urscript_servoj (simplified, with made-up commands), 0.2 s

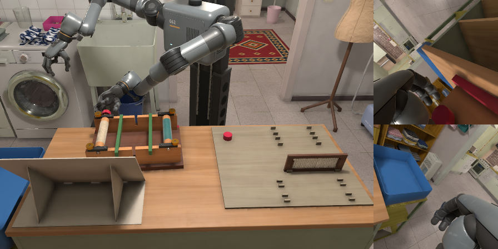R joints 57 103 -64 124 62 -56 69, 563 -377 221, 0 1 -100, 96 -30 0, 49, tips 17 14 123, 27 79 125, 6 80 125, -13 41 66. L joints 84 0 -117 84 14 -98 35, 534 -117 91, 75 66 -5, -63 73 25, 53, tips 17 -12 123, 27 -81 125, 6 -82 125, -13 -41 66. Torso joints 705. Base. Camera 1204 821 839, -64 -48 -60, -60 80 1
right: servoj([0.9867, 1.7952, -1.1186, 2.1688, 1.0861, -0.9700, 1.2004])
right: rq_move(125)
right: set_thumb([0.017, 0.014, 0.123])
right: set_index([0.027, 0.079, 0.125])
right: set_middle([0.006, 0.080, 0.125])
right: set_ring([-0.013, 0.041, 0.066])
left: servoj([1.4669, -0.0080, -2.0349, 1.4577, 0.2447, -1.7059, 0.6172])
left: rq_move(114)
left: set_thumb([0.017, -0.012, 0.123])
left: set_index([0.027, -0.081, 0.125])
left: set_middle([0.006, -0.082, 0.125])
left: set_ring([-0.013, -0.041, 0.066])
set_torso([0.705])
set_base([0.000, 0.000, 0.0000])

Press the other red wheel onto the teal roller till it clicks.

right: servoj([0.9849, 1.7901, -1.1206, 2.1679, 1.0793, -0.9707, 1.2049])
right: set_index([0.027, 0.080, 0.125])
left: servoj([1.4175, -0.0230, -1.9573, 1.4600, 0.1854, -1.7589, 0.5383])
left: set_thumb([0.016, -0.012, 0.123])
left: set_index([0.027, -0.082, 0.125])
left: set_middle([0.006, -0.082, 0.124])
set_torso([0.707])
set_base([0.000, 0.000, -0.0005])
